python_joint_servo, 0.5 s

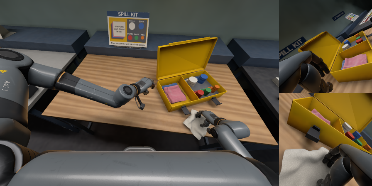R joints -45 40 6 127 31 -42 9, 333 -417 20, 1 -1 -100, 100 1 1, 44, tips 17 17 124, 26 78 125, 6 77 125, -13 40 67. L joints 82 55 -112 126 -17 -45 113, 472 -61 192, 34 -28 -90, -67 59 -44, 24, tips 17 -27 124, 25 -66 125, 6 -67 124, -13 -40 66. Torso joints 711. Base. Head 0 55. Camera 122 0 655, 57 0 -82, 0 -100 0
right.servo_j([-0.785, 0.697, 0.097, 2.220, 0.548, -0.738, 0.160])
right.gripper.move(0.044)
right.move_thumb(0.017, 0.017, 0.124)
right.move_index(0.026, 0.078, 0.125)
right.move_middle(0.006, 0.077, 0.125)
right.move_ring(-0.013, 0.040, 0.067)
left.servo_j([1.439, 0.953, -1.960, 2.195, -0.302, -0.790, 1.969])
left.gripper.move(0.024)
left.move_thumb(0.017, -0.027, 0.124)
left.move_index(0.025, -0.066, 0.125)
left.move_middle(0.006, -0.067, 0.124)
left.move_ring(-0.013, -0.040, 0.066)
torso.move(0.711)
base.move(0.000, 0.000, 0.000)
head.move(0.001, 0.961)

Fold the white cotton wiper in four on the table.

right.servo_j([-0.788, 0.586, 0.080, 2.242, 0.400, -0.793, 0.257])
right.move_thumb(0.017, 0.017, 0.123)
right.move_index(0.026, 0.077, 0.124)
right.move_middle(0.006, 0.077, 0.124)
